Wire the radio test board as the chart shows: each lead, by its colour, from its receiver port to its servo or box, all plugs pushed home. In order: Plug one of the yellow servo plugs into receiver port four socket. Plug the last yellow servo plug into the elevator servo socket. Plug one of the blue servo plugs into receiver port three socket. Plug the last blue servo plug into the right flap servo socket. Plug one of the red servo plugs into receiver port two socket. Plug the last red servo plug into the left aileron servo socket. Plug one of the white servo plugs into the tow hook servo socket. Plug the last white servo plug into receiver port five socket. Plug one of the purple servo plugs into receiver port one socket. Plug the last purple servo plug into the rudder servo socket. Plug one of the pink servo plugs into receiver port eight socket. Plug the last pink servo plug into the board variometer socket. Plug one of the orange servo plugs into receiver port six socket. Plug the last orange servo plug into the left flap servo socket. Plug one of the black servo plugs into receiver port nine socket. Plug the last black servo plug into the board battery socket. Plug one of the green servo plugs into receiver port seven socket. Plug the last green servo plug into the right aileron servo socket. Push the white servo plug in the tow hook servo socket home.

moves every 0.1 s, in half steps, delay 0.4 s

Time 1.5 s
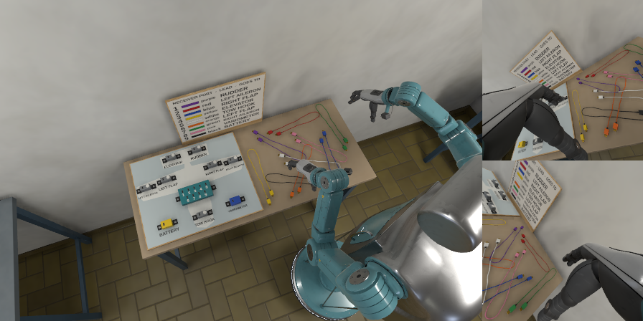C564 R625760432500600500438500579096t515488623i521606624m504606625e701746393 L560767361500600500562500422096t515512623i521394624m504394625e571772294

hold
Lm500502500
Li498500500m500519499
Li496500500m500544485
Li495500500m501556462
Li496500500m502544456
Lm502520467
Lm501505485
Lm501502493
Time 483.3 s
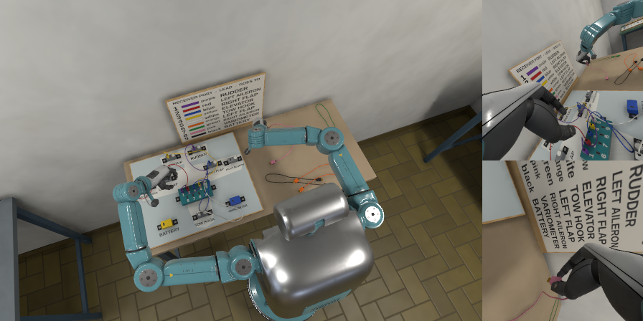C564 R532799433556580522465499594004t516534625i515560626m507545565e586756394 L434778363530595507466517408015t515474625i515433625m506457574e427765276

B499502500
B497508500
B494517500
B491526500
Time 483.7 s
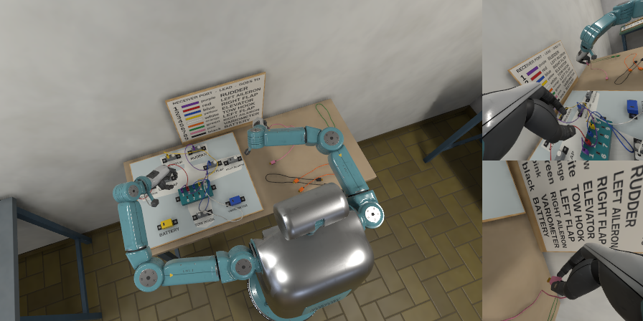C564 R531799433556580521465499594004t516534624i515560626m507545565e586756394 L434778363530595507466517408015t515474625i515433625m506457574e427765276

B488534500
B485542500
B483548500
B481553500
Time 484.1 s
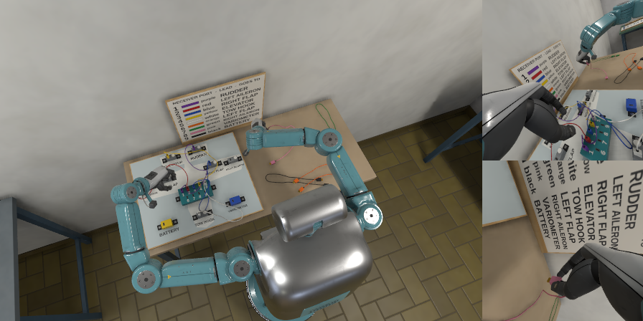C564 R529799431556580521465499594004t516534624i515560626m507545565e583756392 L431778361530595507465517408015t515474625i515433625m506457574e424765273

B480558500
B479561500
B478563500
B478563501
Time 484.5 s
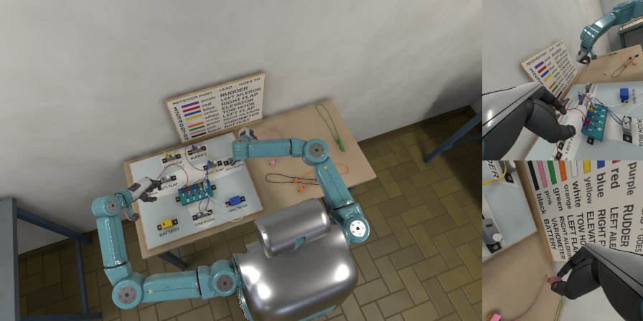C564 R511799417556580521465499594004t516534624i515560626m507545565e563756376 L414778347530595507466517408015t515474625i515433625m506457574e404765257

B478562501
B479560500
B480558500
B481554500
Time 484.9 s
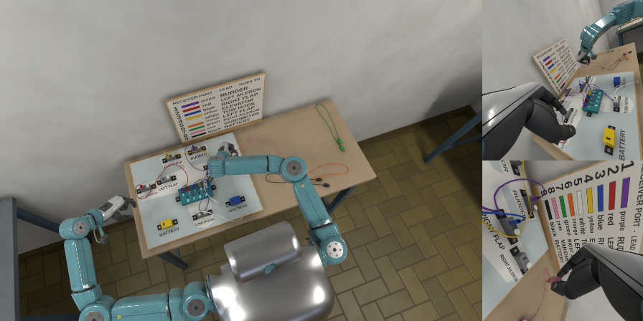C564 R489799399556580521465499594004t516534624i515560626m507545565e540756357 L391778328530595507466517408015t515474625i515433625m506457574e381765239

B483548500
B486541500
B489533500
R502502501 B491526500
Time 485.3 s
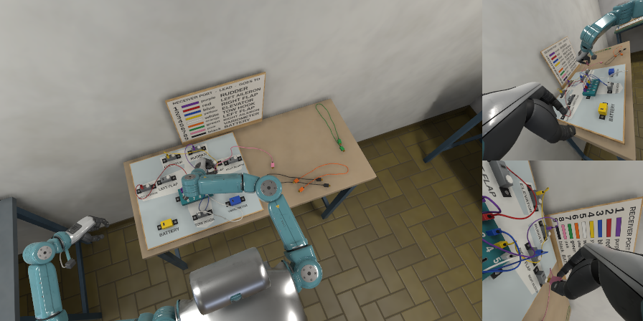C564 R469799383556580521465499594004t516534624i515560626m507545565e523756344 L371778313530595507466517408015t515474625i515433625m506457574e364765225

B494517500
B497508500
hold
hold
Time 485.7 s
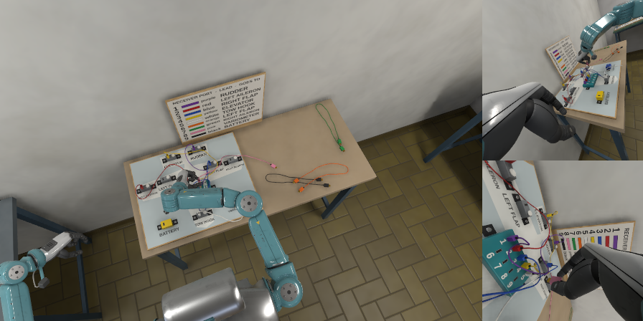C564 R452799369556580521465499594004t516534624i515560626m507545565e505756330 L354778299530595507466518408015t515474625i515433625m506457574e346765211

hold
hold
hold
hold
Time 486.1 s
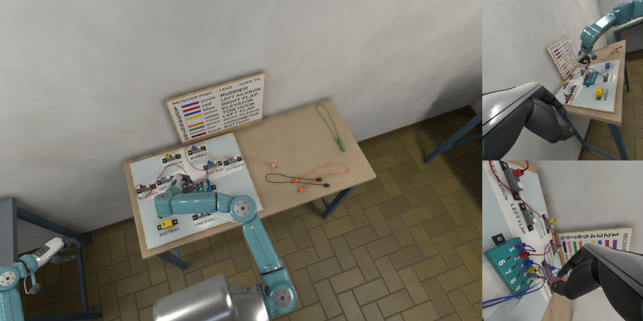C564 R449800367556580521465499594004t516534624i515560626m507545565e504756328 L352778297530595507466517408015t515474625i515433625m506457574e345765210

R502542501
R502580504
R504584505500502500500
R502566504
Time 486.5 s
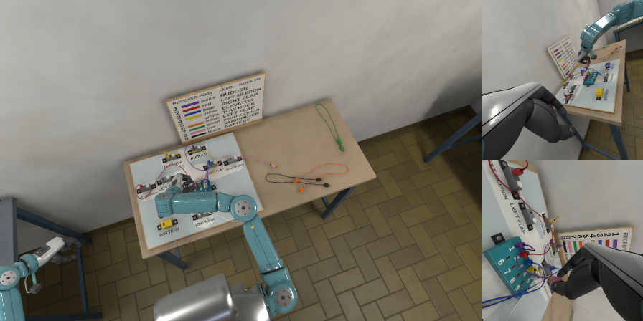C564 R450800367556580521465499594004t516534624i515560626m507545565e504756328 L352778297530595507466517408015t515474625i515433625m506457574e345765210

R502550501
R502536501
R500520500
hold
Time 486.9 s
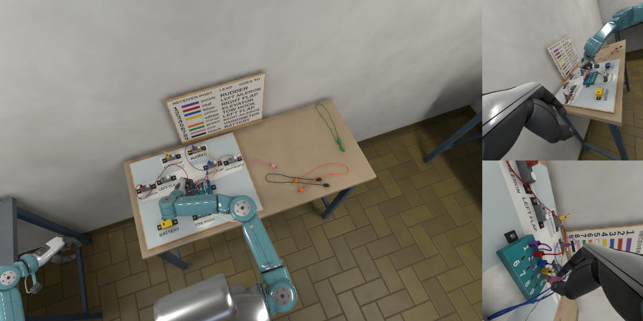C564 R450815368556580521466499594004t516534624i515560626m507545565e504765330 L352778297530595507466517408015t515474625i515433625m506457574e345765210

R500500500
Rt502507498
hold
hold
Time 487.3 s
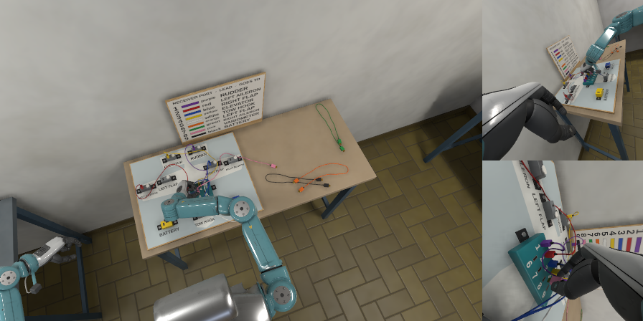C564 R450820368556580521466499594004t516534624i515560626m507545565e503768330 L352778297530595507466517408015t515474625i515433625m506457574e345765210

hold
R498506499499498502500e502496501
R499512497498496503500
R501512498
